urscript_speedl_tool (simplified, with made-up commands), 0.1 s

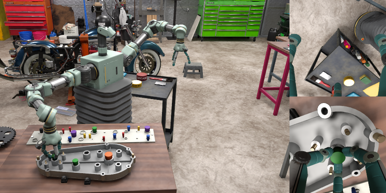R -453 847 1078, 0 100 0, -61 0 79, 21, tips 0 -18 146, 16 9 146, -16 10 145. L 275 609 1949, 0 100 0, -56 0 -83, 142, tips 0 82 147, 71 -41 147, -71 -41 147. Base. Camera 1909, 1 42 91, 100 -1 0

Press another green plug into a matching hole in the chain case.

right: speedl(in_tool([-0.004, -0.004, 0.012, 0.00, 0.00, 0.00]), a=5)
right: rq_move(242)
right: set_thumb([0.000, -0.162, 0.086])
right: set_index([0.206, 0.118, 0.140])
right: set_middle([-0.190, 0.119, 0.130])
left: speedl(in_tool([0.000, 0.000, 0.000, 0.00, 0.00, 0.00]), a=5)
left: rq_move(0)
left: set_thumb([0.000, 0.000, 0.000])
left: set_index([0.000, 0.000, 0.000])
left: set_middle([0.000, 0.000, 0.000])
set_base([0.000, 0.000, 0.00])
